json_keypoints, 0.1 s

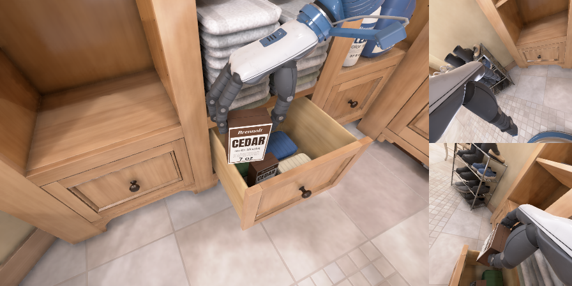R 491 -537 402, 7 15 -99, 88 45 13, 85, tips 22 15 177, 30 121 178, 6 121 178, -17 115 173, -39 118 155. L 412 -67 566, 0 0 -100, -100 0 0, 136, tips 21 15 175, 30 -148 177, 6 -149 178, -18 -150 173, -40 -147 146. Camera 429 -221 709, 27 -59 -76, -93 -37 -5
{"right": {"points": [482.6, -555.1, 520.0, 444.8, -561.2, 394.7, 537.6, -513.7, 408.6], "thumb": [21.6, 14.5, 176.9], "index": [30.1, 120.6, 178.0], "middle": [5.5, 121.3, 178.1], "ring": [-17.4, 115.0, 172.7], "little": [-39.2, 117.8, 154.9]}, "left": {"points": [412.0, -66.8, 685.9, 333.5, -66.7, 566.2, 489.8, -66.7, 565.7], "thumb": [21.3, 15.4, 175.3], "index": [29.9, -148.5, 177.0], "middle": [5.6, -149.0, 177.9], "ring": [-17.8, -150.0, 172.6], "little": [-39.9, -147.0, 145.9]}}

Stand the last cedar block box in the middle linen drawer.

{"right": {"points": [469.8, -564.5, 518.2, 438.7, -568.8, 393.9, 516.1, -523.8, 405.7], "thumb": [22.6, 36.9, 174.8], "index": [29.2, 107.3, 178.1], "middle": [5.7, 113.2, 177.2], "ring": [-17.5, 114.9, 172.7]}, "left": {"points": [411.7, -66.7, 685.9, 333.4, -66.6, 566.0, 489.7, -66.6, 565.8]}}
